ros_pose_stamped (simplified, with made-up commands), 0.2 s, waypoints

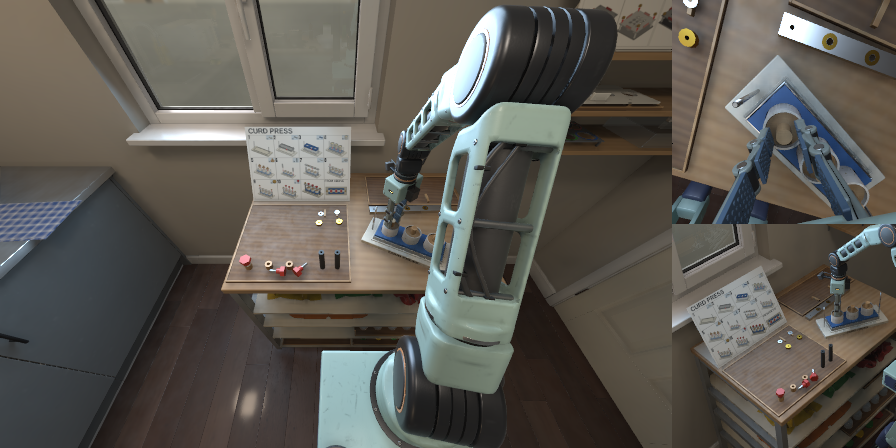R 515 -57 989, 1 -1 -100, 59 -81 2, 32. Base. Camera -2 136 1561, 65 0 -76, 1 -100 0
pose: {position: {x: 0.5153, y: -0.0569, z: 0.9893}, orientation: {x: 0.951, y: 0.309, z: 0.005, w: 0.007}}
gripper: {position: 0.0319}
base: {forward: 0.0000, left: 0.0000, turn_left: 0.000}

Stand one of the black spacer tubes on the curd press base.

pose: {position: {x: 0.5092, y: -0.0490, z: 1.0143}, orientation: {x: 0.951, y: 0.309, z: 0.006, w: 0.007}}
base: {forward: -0.0001, left: 0.0000, turn_left: 0.000}
